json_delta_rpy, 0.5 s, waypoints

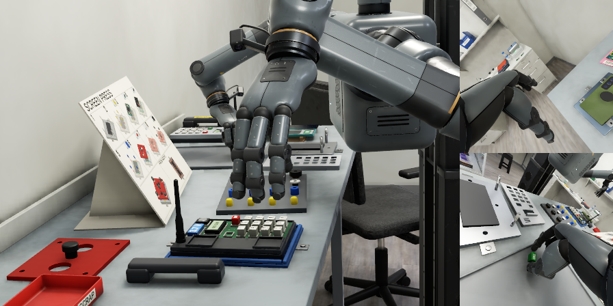R 347 -508 24, -3 4 -100, -41 91 5, 15, tips 17 25 124, 25 68 125, 6 44 75, -13 40 66. L 283 597 249, -1 2 -100, -39 -92 -1, 96, tips 17 13 122, 29 -106 123, 6 -107 125, -18 -107 121. Base. Camera 297 1381 460, 4 -97 -23, -100 -2 -6

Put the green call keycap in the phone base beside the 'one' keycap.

{"right": {"position": {"x": 0.0, "y": 0.2, "z": 0.2}, "grip": 0.00, "thumb": {"thumb_x": 0.0, "thumb_y": 6.5, "thumb_z": -0.9}, "index": {"index_x": -0.6, "index_y": -9.7, "index_z": -0.8}, "middle": {"middle_x": 0.0, "middle_y": 0.0, "middle_z": 0.1}, "ring": {"ring_x": 0.0, "ring_y": 0.0, "ring_z": -0.6}}, "left": {"position": {"x": 0.0, "y": 0.1, "z": -0.1}, "thumb": {"thumb_x": -0.1, "thumb_y": 0.0, "thumb_z": 0.0}}}
